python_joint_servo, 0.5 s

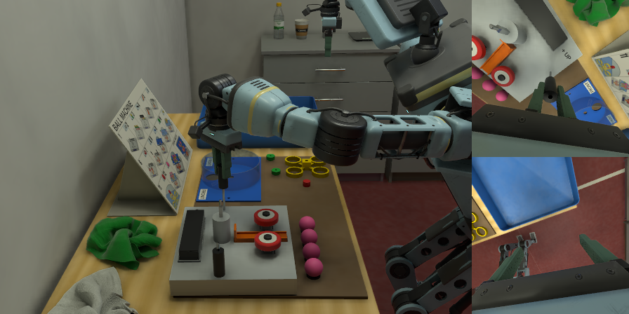R joints 39 119 8 103 122 -98 15, 380 -486 294, 0 0 -100, 0 -100 0, 110. L joints 131 34 -89 65 95 -99 -103, 637 279 166, -1 0 -100, 71 -70 -1, 23. Torso joints 345. Base. Camera 413 1374 728, 15 -89 -42, -99 -16 -3
right.servo_j([0.683, 2.071, 0.142, 1.798, 2.125, -1.714, 0.270])
right.gripper.move(0.110)
left.servo_j([2.280, 0.588, -1.553, 1.133, 1.650, -1.732, -1.799])
left.gripper.move(0.023)
torso.move(0.345)
base.move(0.000, 0.000, 0.000)

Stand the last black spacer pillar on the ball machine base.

left.servo_j([2.267, 0.593, -1.552, 1.141, 1.643, -1.720, -1.797])
left.gripper.move(0.018)
